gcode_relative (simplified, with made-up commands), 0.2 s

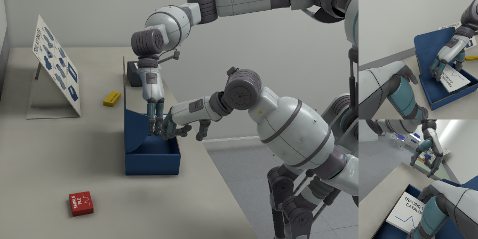R 695 114 120, -1 -1 -100, -1 100 -1, 98, tips 21 -2 154, 30 116 155, 6 117 155. L 626 282 173, -1 -35 -94, -100 1 0, 51, tips 21 -9 153, 21 -107 155, 9 -54 93. Base. Camera 819 1204 772, -16 -85 -50, -99 13 10

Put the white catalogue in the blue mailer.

T1 G91 G1 X4.9 Y-0.4 Z-25.5 A0.1 B-0.3 C0.0 S83.2
T2 G91 G1 X0.0 Y0.0 Z0.0 A0.0 B0.0 C0.0 S50.9
